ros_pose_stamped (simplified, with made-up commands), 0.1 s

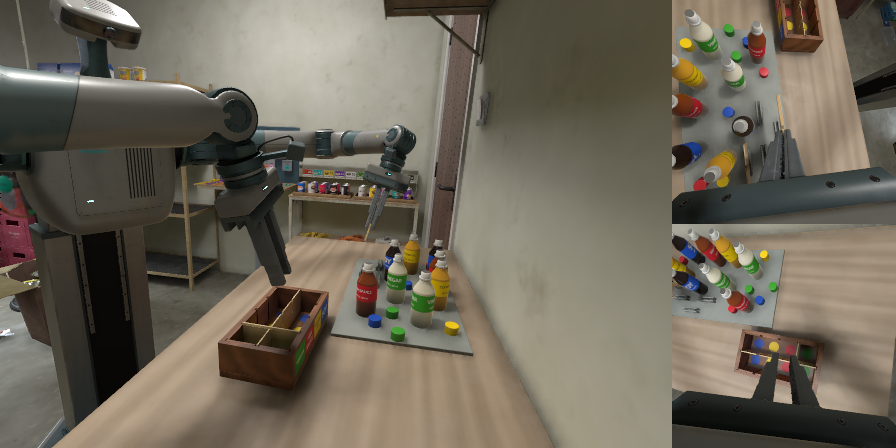R 604 44 964, 9 32 -94, 42 -87 -25, 20. L 528 479 956, -11 -34 -93, -87 -41 26, 3. Base. Camera 978 -325 1180, -56 79 -24, 81 59 4
right_pose: {position: {x: 0.6040, y: 0.0437, z: 0.9639}, orientation: {x: -0.964, y: -0.208, z: -0.079, w: 0.147}}
right_gripper: {position: 0.0199}
left_pose: {position: {x: 0.5278, y: 0.4785, z: 0.9557}, orientation: {x: 0.839, y: -0.512, z: 0.040, w: 0.176}}
left_gripper: {position: 0.0029}
base: {forward: 0.0000, left: 0.0000, turn_left: 0.000}

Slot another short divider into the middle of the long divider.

right_pose: {position: {x: 0.5953, y: 0.0474, z: 1.0017}, orientation: {x: -0.940, y: -0.206, z: -0.125, w: 0.243}}
right_gripper: {position: 0.0229}
left_pose: {position: {x: 0.5312, y: 0.4261, z: 0.9882}, orientation: {x: 0.820, y: -0.491, z: 0.067, w: 0.285}}
left_gripper: {position: 0.0000}
base: {forward: 0.0000, left: -0.0001, turn_left: 0.000}
